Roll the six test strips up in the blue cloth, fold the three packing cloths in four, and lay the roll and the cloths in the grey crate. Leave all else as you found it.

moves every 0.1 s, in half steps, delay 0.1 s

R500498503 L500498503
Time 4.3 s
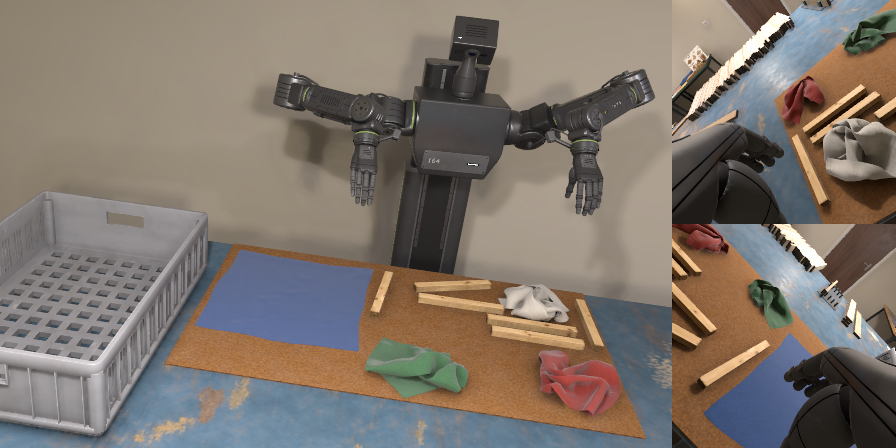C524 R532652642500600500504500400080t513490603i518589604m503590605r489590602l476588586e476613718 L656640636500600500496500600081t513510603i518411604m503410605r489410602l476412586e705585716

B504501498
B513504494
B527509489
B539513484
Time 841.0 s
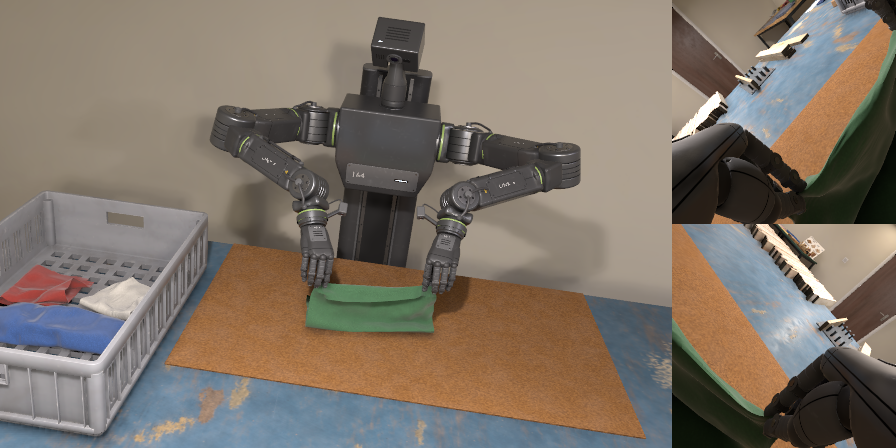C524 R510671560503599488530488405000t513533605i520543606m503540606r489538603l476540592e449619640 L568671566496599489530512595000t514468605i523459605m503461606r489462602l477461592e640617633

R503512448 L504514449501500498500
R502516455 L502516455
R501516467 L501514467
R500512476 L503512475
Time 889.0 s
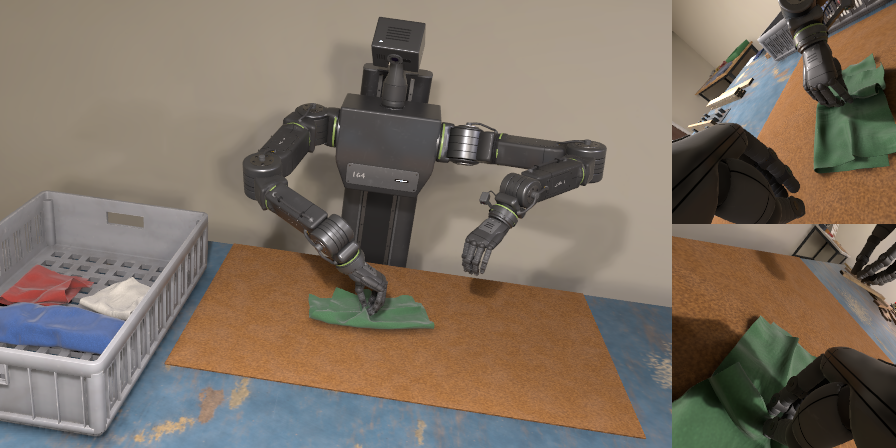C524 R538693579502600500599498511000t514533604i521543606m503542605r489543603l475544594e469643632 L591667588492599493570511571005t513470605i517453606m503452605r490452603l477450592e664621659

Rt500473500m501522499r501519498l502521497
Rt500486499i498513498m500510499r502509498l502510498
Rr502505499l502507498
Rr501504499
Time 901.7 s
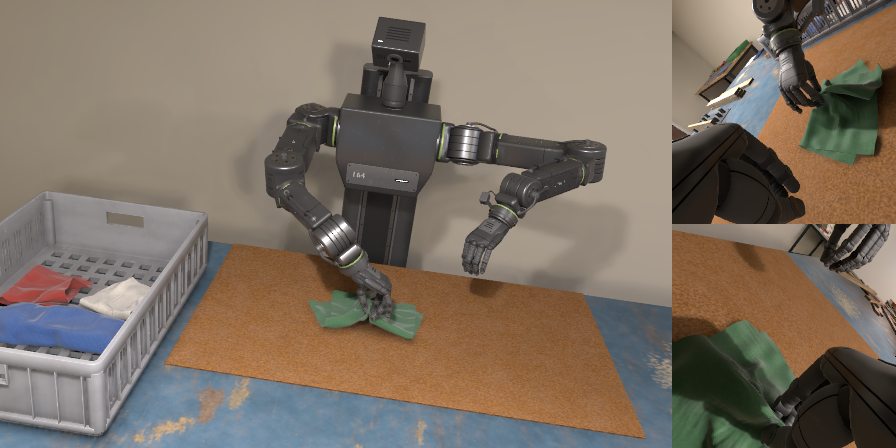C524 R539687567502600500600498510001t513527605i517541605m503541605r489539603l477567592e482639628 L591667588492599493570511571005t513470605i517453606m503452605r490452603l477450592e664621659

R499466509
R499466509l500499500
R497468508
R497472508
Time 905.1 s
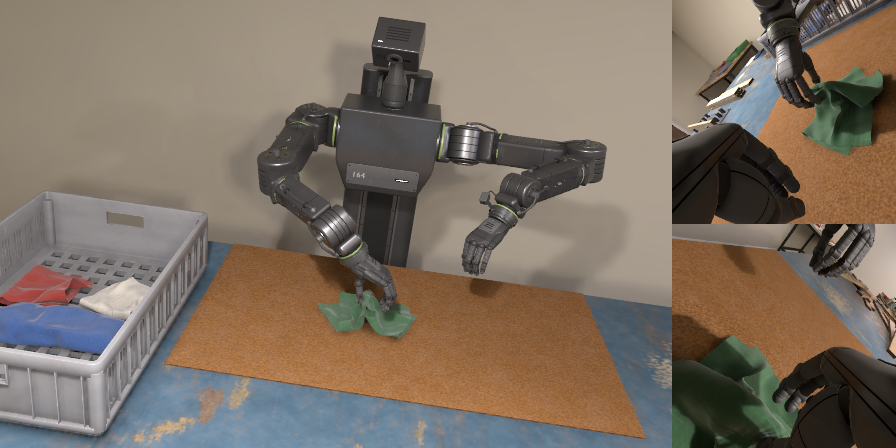C524 R539684568502600500600498504035t512515605i519563606m503563606r489563603l477566592e478638629 L591667588492599493570511571005t513470605i517453606m503452605r490452603l477450592e664621659

Ri499501500m500501500
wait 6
R499500504
R499504509
R498506513e493500500
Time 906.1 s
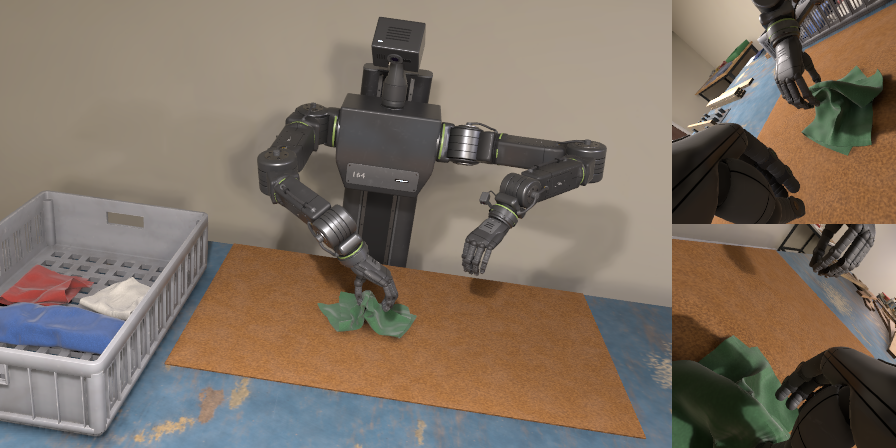C524 R539684568502600500600498504038t513514604i517565606m503565606r490565602l476566592e478638629 L591667588492599493570511571005t513470605i517453606m503452605r490452603l477450592e664621659

R497508518e486500502
R498510520
R498514523
R500516524
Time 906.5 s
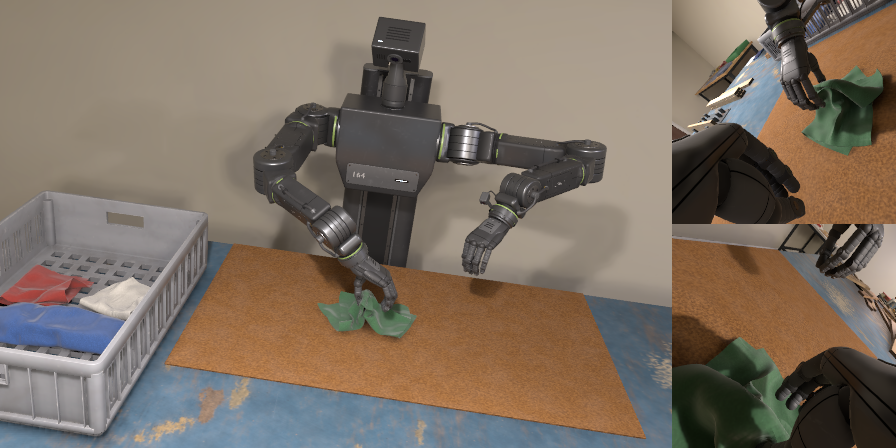C524 R539686571502600500600498504038t513514604i517565606m503565606r490565602l476566592e475639629 L591667588492599493570511571005t513470605i517453606m503452605r490452603l477450592e664621659

R498514523
R499514526
R499514526
R499516526
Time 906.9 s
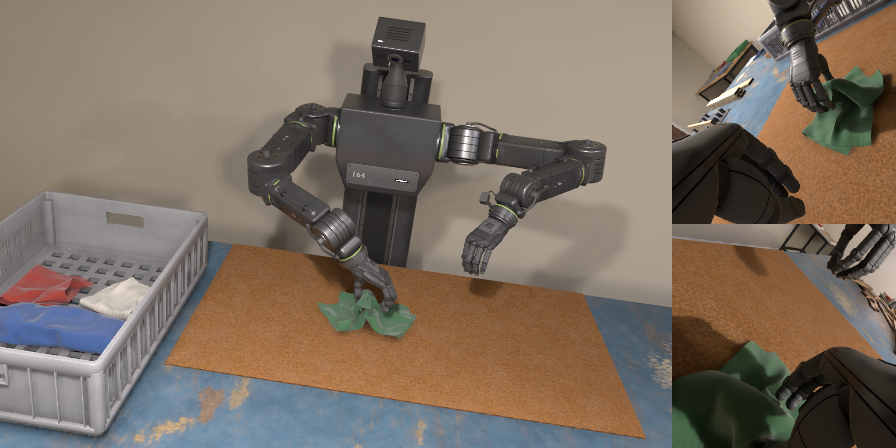C524 R539689575502600500600498504038t513514604i517565606m503565606r490565602l476566592e471640630 L591667588492599493570511571005t513470605i517453606m503452605r490452603l477450592e664621659

R498514523
R497510518
R499506512
hold
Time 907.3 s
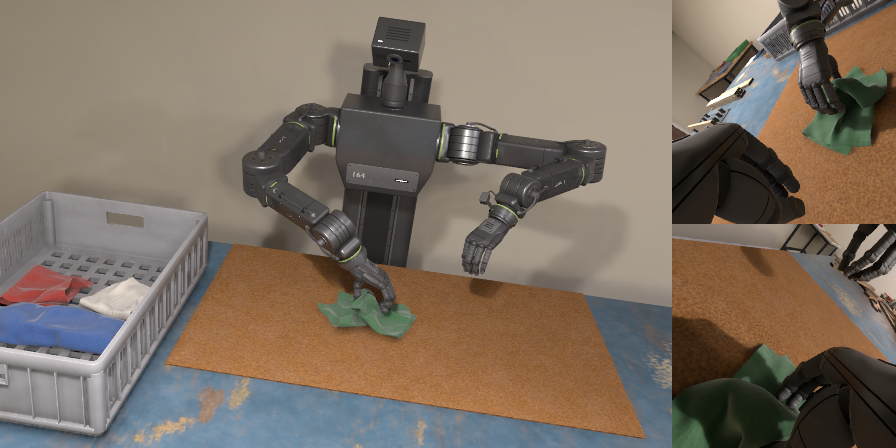C524 R539691578502600500600498504038t513514604i517565606m503565606r490565602l476566592e468642631 L591667588492599493570511571005t513470605i517453606m503452605r490452603l477450592e664621659

hold
R499498502
hold
Rt500505500i500494500m500494500r500495500l500495500
R499502502
R499504502t500505500i500494500m500494500r500495500l500495500
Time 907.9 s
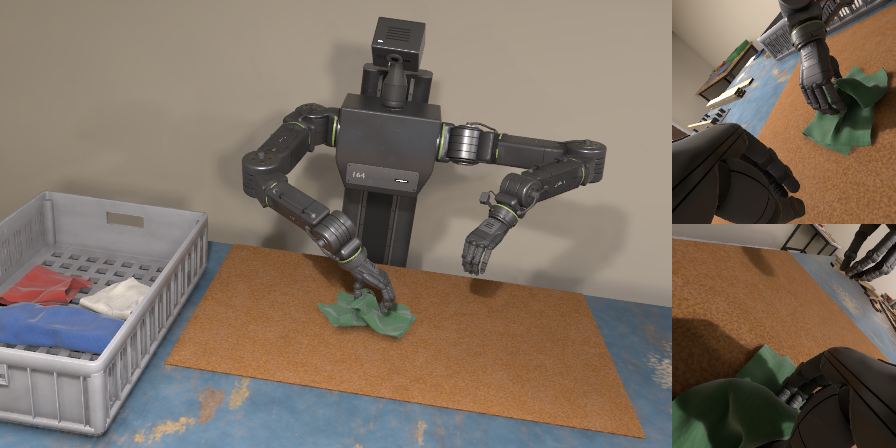C524 R539691578502600500600498504033t513516604i517562606m503562606r490562602l476564592e468642632 L591667588492599493570511571005t513470605i517453606m503452605r490452603l477450592e664621659

Rt500504500i500494500m500494500r500495500l501495500
Rt500504500i500494500m500494500r500495500l501495500
Rt500504500i500494500m500494500r500495500l500495500
Rt500505500i500493500m500494500r500495500l500495500
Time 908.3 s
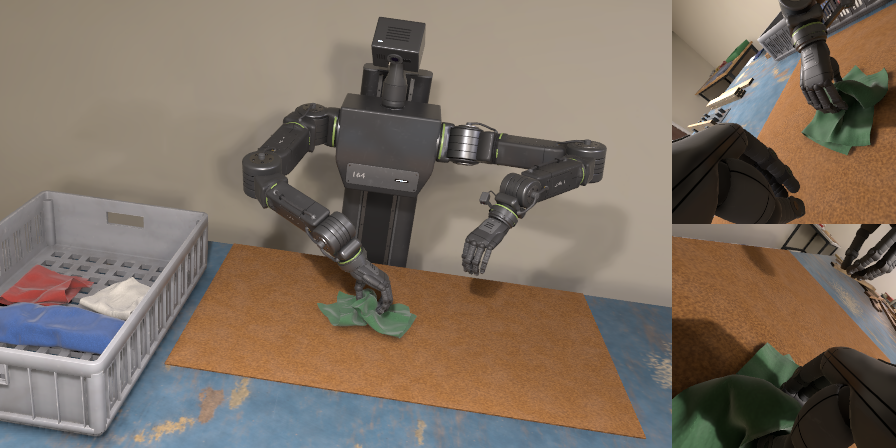C524 R539692578502600500600498504021t513521605i517555606m503554606r490556602l477558592e468642632 L591667588492599493570511571005t513470605i517453606m503452605r490452603l477450592e664621659

Rt500505500i500493500m500494500r500495500l500495500
Rt500505500i500493500m500494500r500495500l500494500
Rt500505500i500493500m500494500r500495500l500494500
Rt500505500i500493499m500494499r500495500l500494500
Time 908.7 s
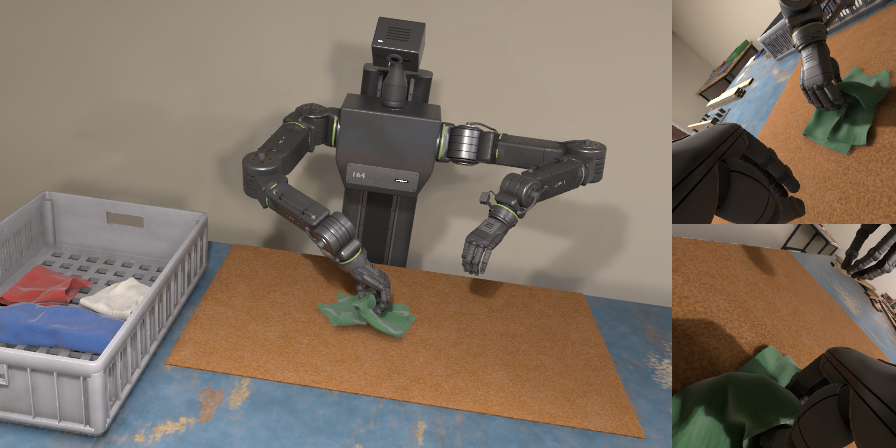C524 R539692578502600500600498504008t513526605i517547606m503547606r490550602l477551592e468642632 L591667588492599493570511571005t513470605i517453606m503452605r490452603l477450592e664621659

Rt500506500i500493498m500493499r500495500l500494500
Rt500507499i500493498m500494499r500495500l500494500
Rt501508499m500495500r500495500l500494500
Rt501512496i499495498m500497498r500493500
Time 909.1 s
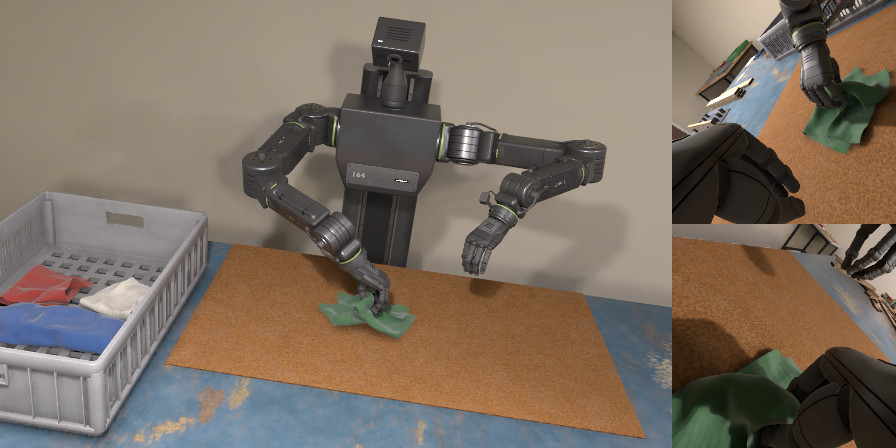C524 R539692578502600500600498504002t512527606i518542605m503542606r490544602l476543592e468642632 L591667588492599493570511571005t513470605i517453606m503452605r490452603l477450592e664621659

Rt502521493i499490496m501495497
Rt503529488i498486493m501492495
R498494503
R498484503i497486494
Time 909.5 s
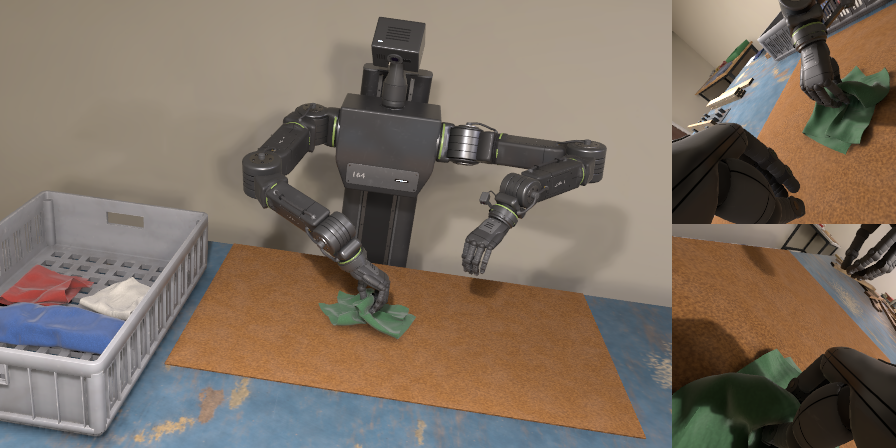C524 R539692578502600500600498504000t512529605i519542605m502542606r490538602l476540592e468642632 L591667588492599493570511571005t513470605i517453606m503452605r490452603l477450592e664621659

R498474503
R498468503
R499468502
R499466502i499485493e500476497
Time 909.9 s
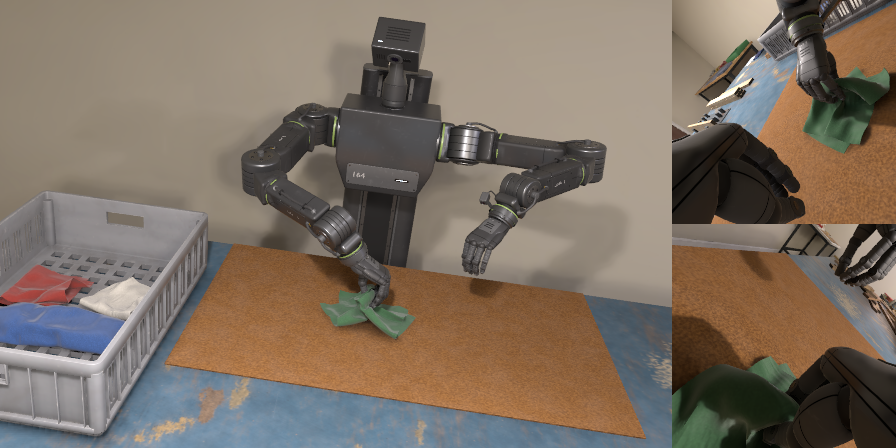C524 R539688578502600500600498504000t511529605i517542605m501542606r490538602l476540592e468641631 L591667588492599493570511571005t513470605i517453606m503452605r490452603l477450592e664621659

R499466502e500474497
R498464503e500476497
R498464503e502484497
R498466503
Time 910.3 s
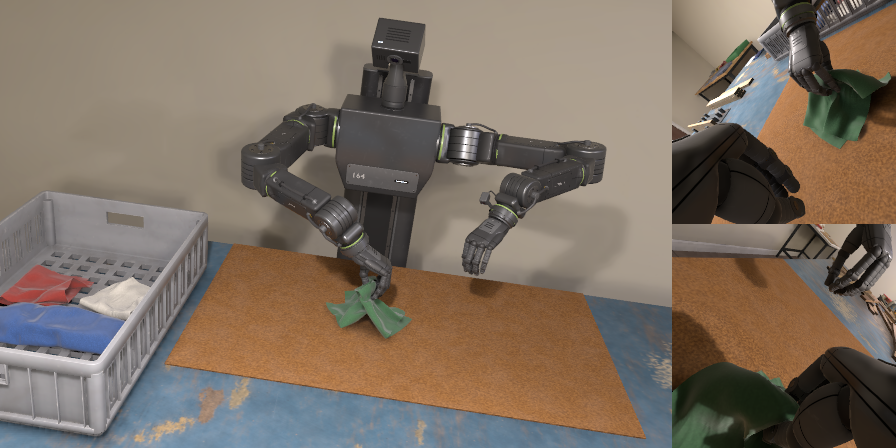C524 R539682578502600500600498504000t512529605i518542606m501542606r490538602l476540592e467637631 L591666588492599493570511571005t513470605i517453606m503452605r490452603l477450592e664621660

R499468502
R499472502
R499480502
R498488503
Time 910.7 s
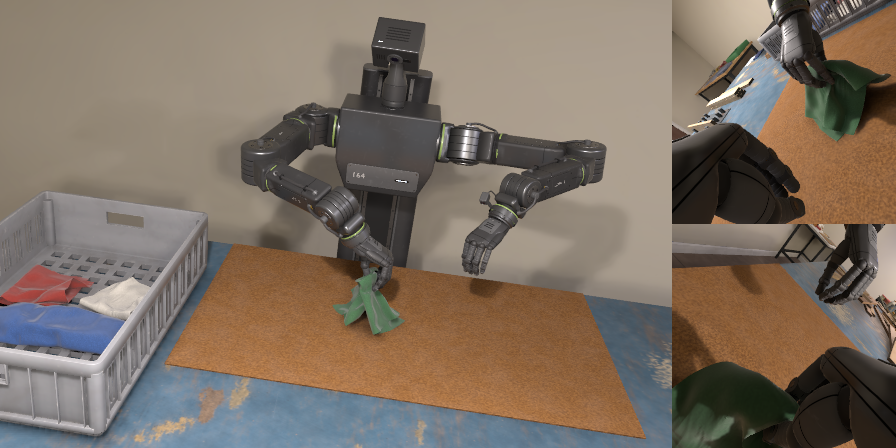C524 R539677578502600500600498504000t512529605i518542606m501542606r490538602l476540592e467634631 L591667588492599493570511571005t513470605i517453606m503452605r490452603l477450592e664621659

hold
hold
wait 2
R499490502499502502500
R498480503497504500500
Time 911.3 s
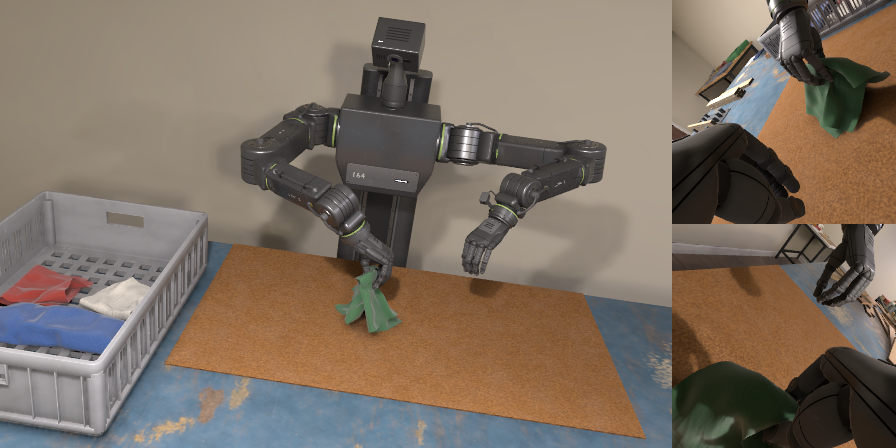C524 R539676578502600500600498504000t512529605i518542606m501542606r490538602l476540592e467634631 L591667588492599493570511571005t513470605i517453606m503452605r490452603l477450592e664621659

R498470503497506500500
R497466505496506499500
R496464502496506502500
R498464503496506502500
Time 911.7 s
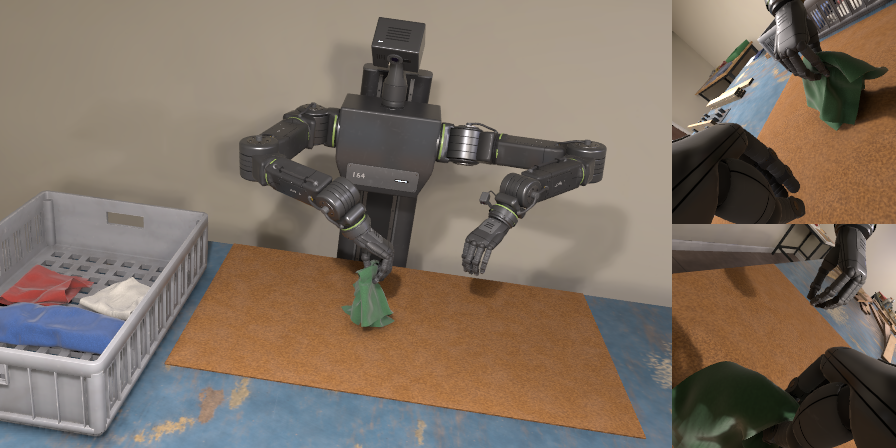C524 R539672578501600498600499501000t512529605i518542606m501542606r490538602l476540592e466632631 L591667588492599493570511571005t513470605i517453606m503452605r490452603l477450592e664621659

R496464502496506502500
R498464503496506499500
R497464505496506499500
R498464503496506499500
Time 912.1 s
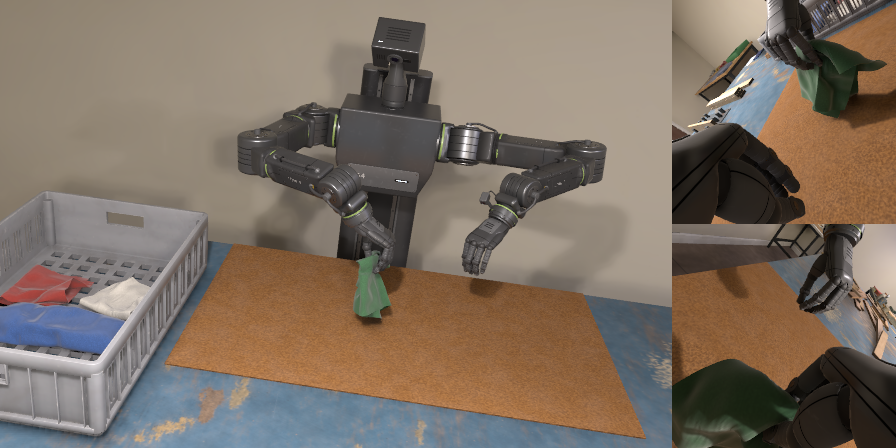C524 R539667578500600496600500498000t512529605i518542606m501542606r490538602l476540592e464628632 L591667588492599493570511571005t513470605i517453606m503452605r490452603l477450592e664621659

R496464502497506500500e499474502
R496466502497506500500
R496470502497506500500
R498476503497504500500
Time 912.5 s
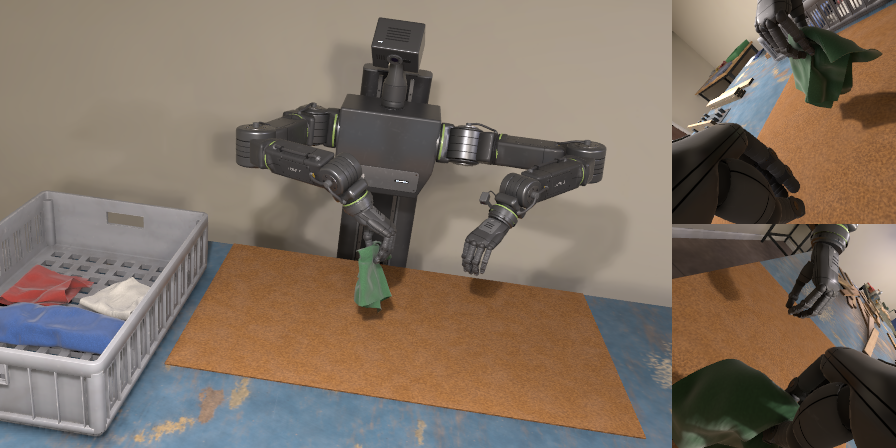C524 R538661578500600494600500494000t512529605i518542605m501542606r490538602l476540592e463624633 L591667588492599493570511571005t513470605i517453606m503452605r490452603l477450592e664621659

R498484503
hold
hold
hold
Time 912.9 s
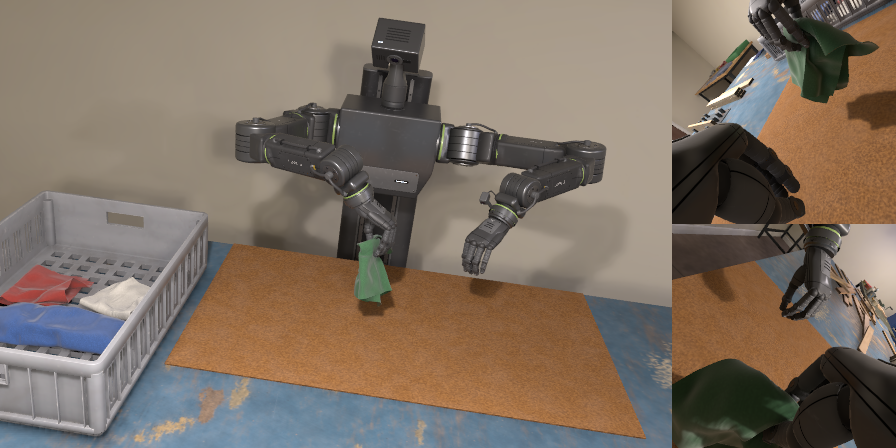C524 R538658579499600493600500493000t512529605i518542605m501542606r490538602l476540592e463622633 L591667588492599493570511571005t513470605i517453606m503452605r490452603l477450592e664621659

hold
hold
R486502502
R472504505
R452506505
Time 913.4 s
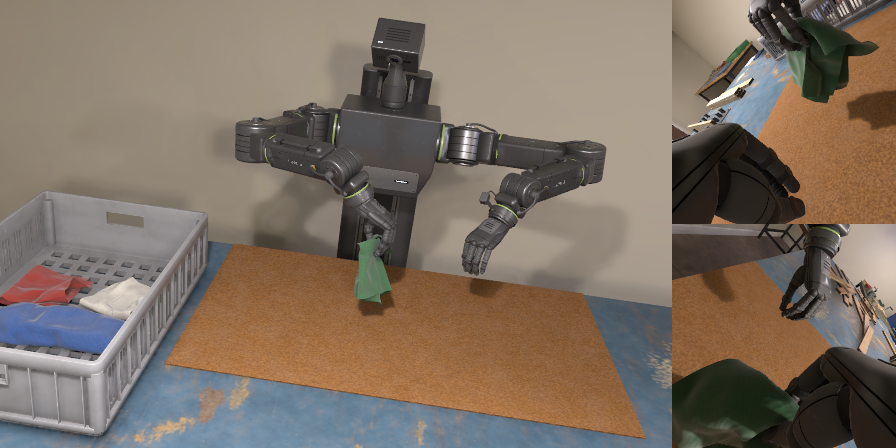C524 R538658579499600493600500493000t512529605i518542605m501542606r490538602l476540592e463623633 L591667588492599493570511571005t513470605i517453606m503452605r490452603l477450592e664621659

R438506508503500500500
R427508507
R423510509
R421510508502500501500e455508525
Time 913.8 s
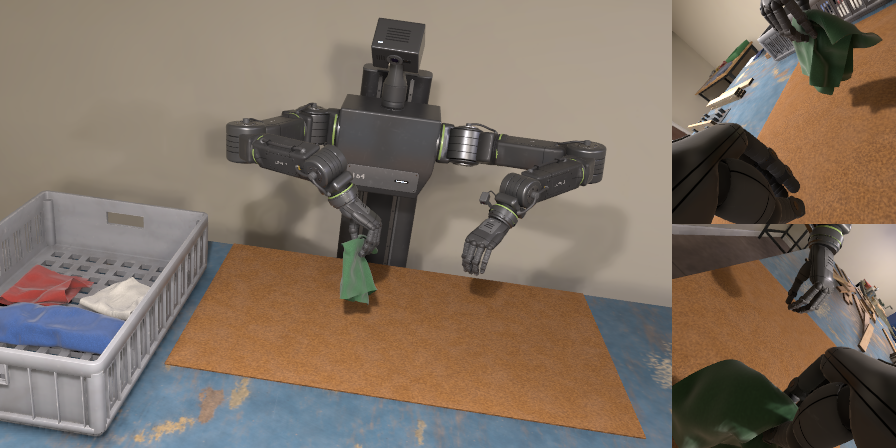C524 R529659579500600493600500492000t512529605i518542605m501542606r490538602l476540592e456624636 L591667588492599493570511571005t513470605i517453606m503452605r490452603l477450592e664621659

R421510508503500500500e457506526 Le498494496
R424508507
R428510508503500500500
R437508507
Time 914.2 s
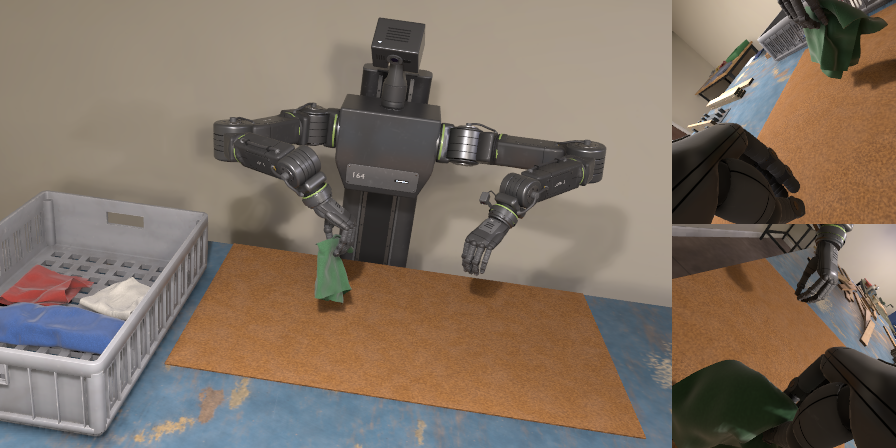C524 R515661580500600495600500493000t512529605i518542605m501542606r490538602l476540592e448626641 L591666588492599493570511571005t513470605i517453606m503452605r490452603l477450592e664621659

R448506505
R462504505502500501500
R472502505
R485502504
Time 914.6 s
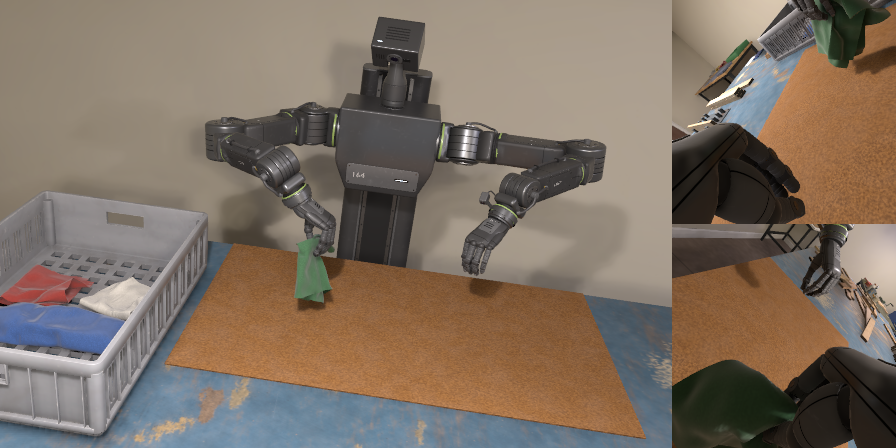C524 R506662581500600495600500492000t512529605i518542605m501542606r490538602l476540592e443628644 L591667588492599493570511571005t513470605i517453606m503452605r490452603l477450592e664621659

hold
hold
R499498502
hold
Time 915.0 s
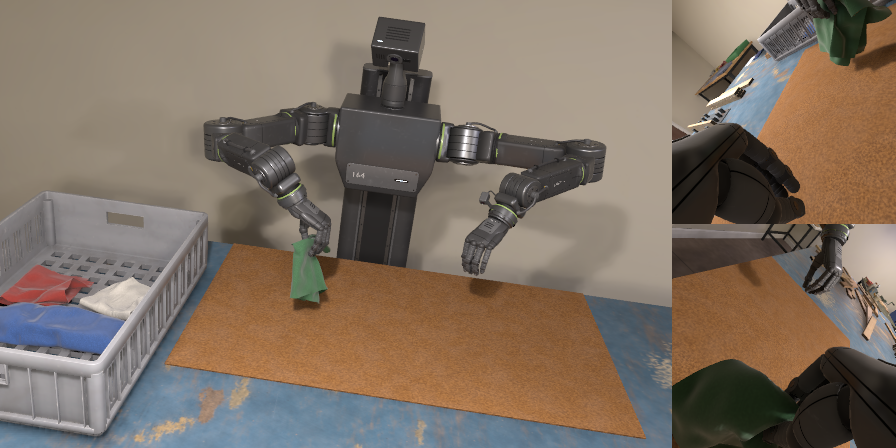C524 R504663581500600496600500492000t512529605i518542605m501542606r490538602l476540592e442628645 L591667588492599493570511571005t513470605i517453606m503452605r490452603l477450592e664621659

hold
hold
R509504501500500503500
R519512501501500506500
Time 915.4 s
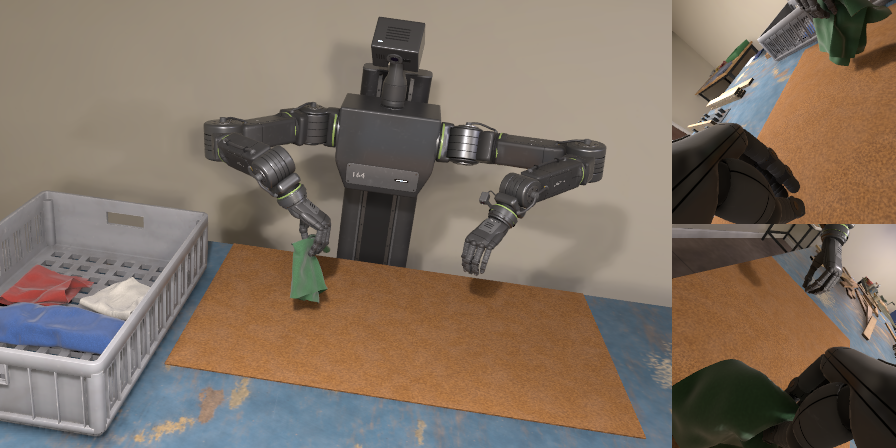C524 R504663581500600496600500492000t512529605i518542605m501542606r490538602l476540592e442628645 L591667588492599493570511571005t513470605i517453606m503452605r490452603l477450592e664621659

R532518500503500510500
R538522498504500512500
R541524497504502512500e535494475
R543526498504502512500e536494477
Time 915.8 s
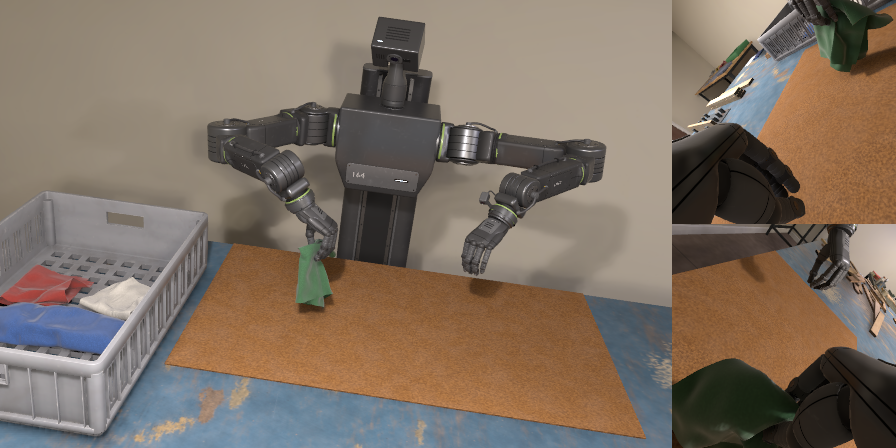C524 R508665581495600498600505492000t512529605i518542605m501542606r490538602l476540592e446628642 L591667588492599493570511571005t513470605i517453606m503452605r490452603l477450592e664621659

R542526500504500512500e540492474
R540528499504500512500
R540526499501500513500
R540526499501500513500
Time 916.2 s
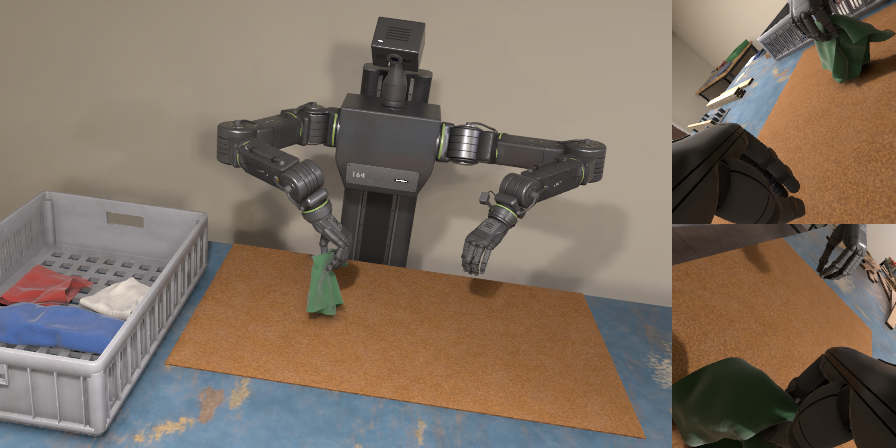C524 R515670580487599500599513492000t512529605i518542605m501542606r490538602l476540592e452627638 L591667588492599493570511571005t513470605i517453606m503452605r490452603l477450592e664621659

R540526499501500513500
R540528499501500513500
R540530499501500513500
R539530501501500513500
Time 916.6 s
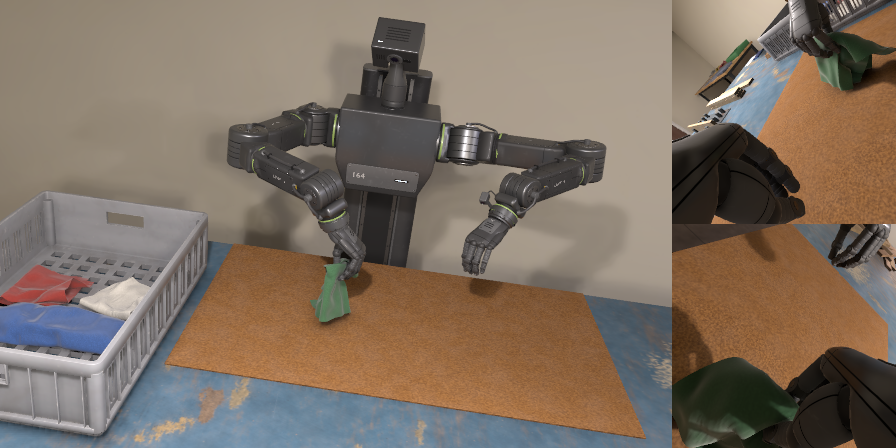C524 R522675580480598501598520492000t512529605i518542605m501542606r490538602l476540592e459627634 L591667588492599493570511571005t513470605i517453606m503452605r490452603l477450592e664621659

R539528501501500513500
R539528501501500513500
R540528499501500513500
R540528499500500514500
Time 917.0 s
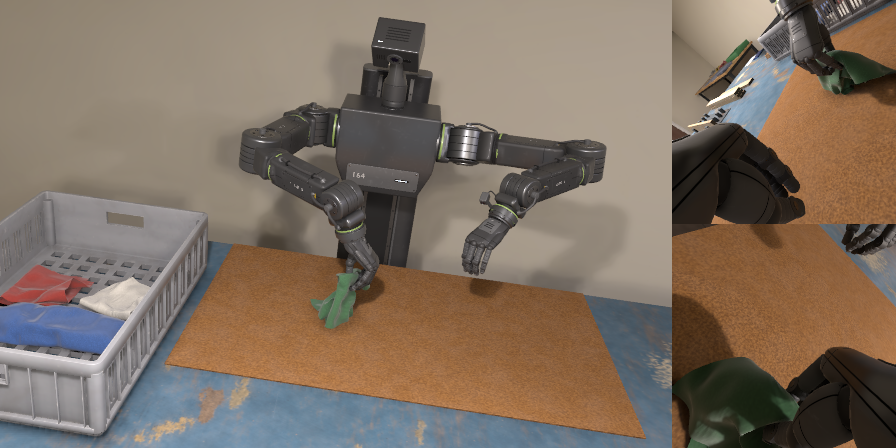C524 R529680579472596502596528493000t512529605i518542605m501542606r490538602l476540592e467628631 L591667588492599493570511571005t513470605i517453606m503452605r490452603l477450592e664621659

R540528499500500514500
R539526501500500514500
R540526499500500514500
R542524500500500514500e569504490
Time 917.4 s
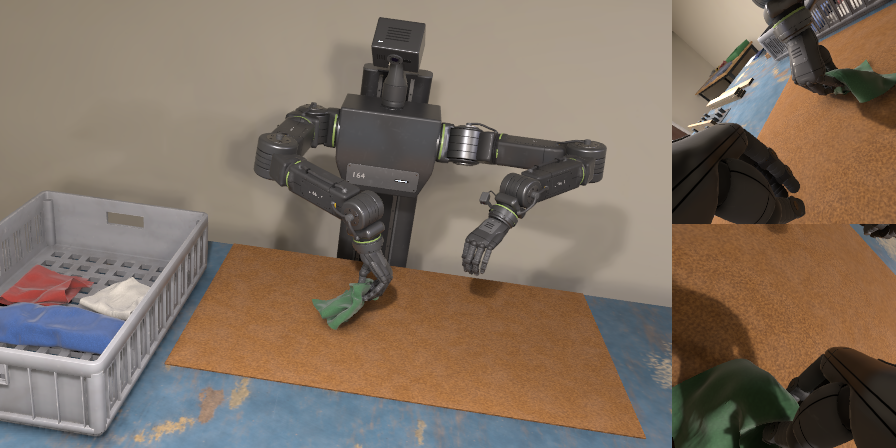C524 R536685579464593503593536493000t512529605i518542605m501542606r490538602l476540592e477629628 L591667588492599493570511571005t513470605i517453606m503452605r490452603l477450592e664621659

R543524498500500514500e572504492
R543520498500500514500e574502496
R543516498501500513500
R542512500500500510500
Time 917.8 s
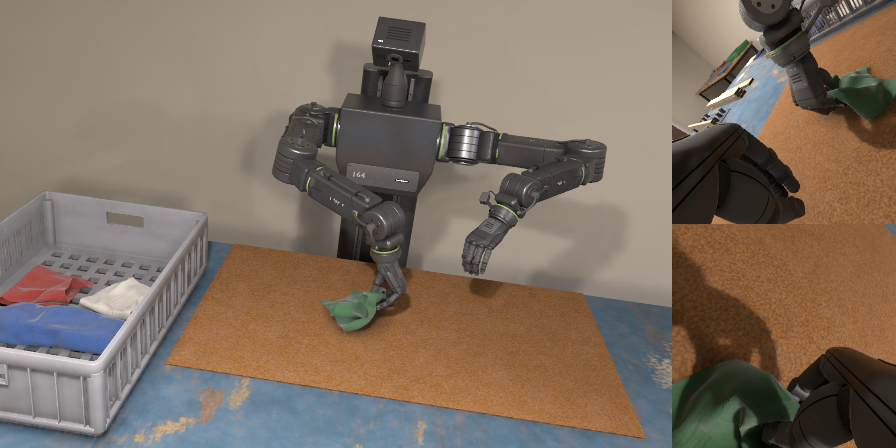C524 R543690578456590503589545493000t512529605i518542605m501542606r490538602l476540592e489630627 L591667588492599493570511571005t513470605i517453606m503452605r490452603l477450592e664621659

R533508501500500507500
R523506502498500506500
R512502501
hold
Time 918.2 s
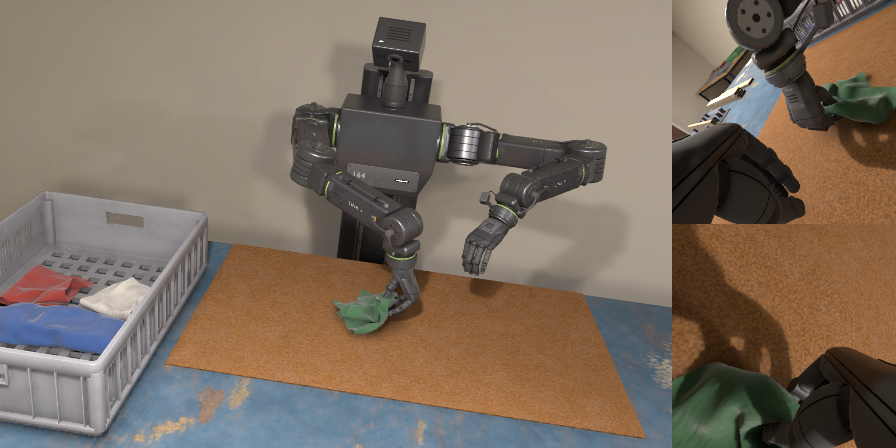C524 R549691577451587504587549493000t512529605i518542605m501542606r490538602l476540592e498631627 L591667588492599493570511571005t513470605i517453606m503452605r490452603l477450592e664621659

R500500503
hold
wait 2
R500496503t503526489i498487494m503492496r500501500
R503494502t502514494i499497498m502501498r499508501l498508501
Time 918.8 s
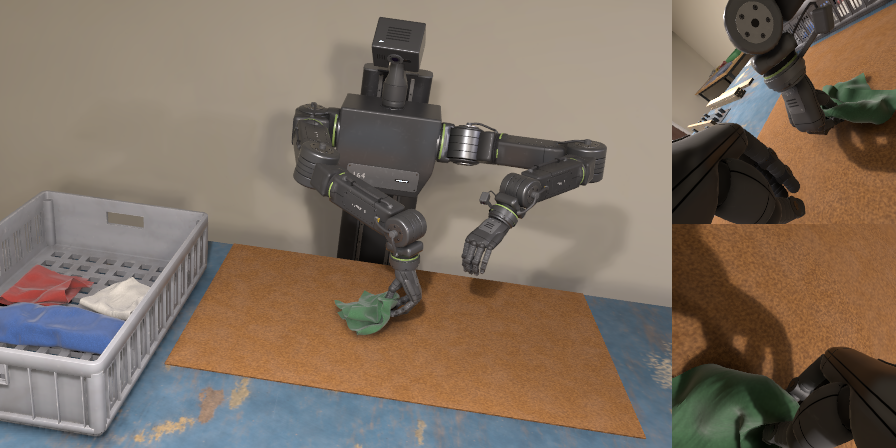C524 R550692577450587503586550493000t512529605i518542605m501542606r490538602l476540592e500631627 L591667588492599493570511571005t513470605i517453606m503452605r490452603l477450592e664621659

R506490502t501495499i500514501m501513500r498524503l498518501
R509490501t501484500i501521500m500522500r499527501l500523500
R509490501t500480500i500521499m500520499r500518499
R508492503t500486500r502509498
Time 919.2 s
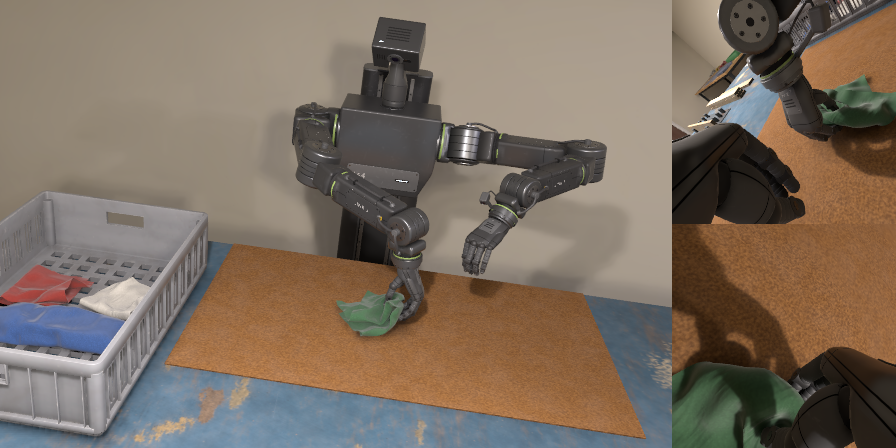C524 R551691577450587503586550493023t513522605i518558606m503558606r488562604l475560593e501631627 L591667588492599493570511571005t513470605i517453606m503452605r490452603l477450592e664621659

R506492502t500495500i500505500m500505500r501502498l502506499
R508492503i500501500m500501500r501501499
R508492503
R509492501
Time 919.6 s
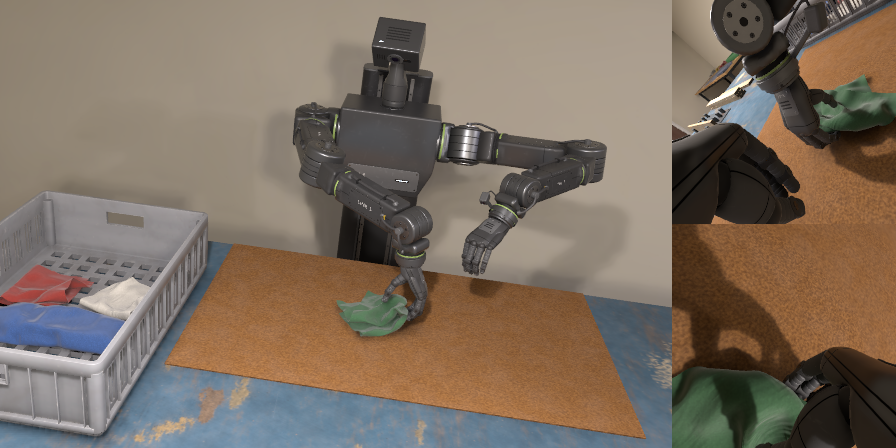C524 R553690577450587503586550493040t513513605i518566605m503566605r490566602l477568592e503631628 L591667588492599493570511571005t513470605i517453606m503452605r490452603l477450592e664621659

R513494502
R519496501
R526498501
R527498500
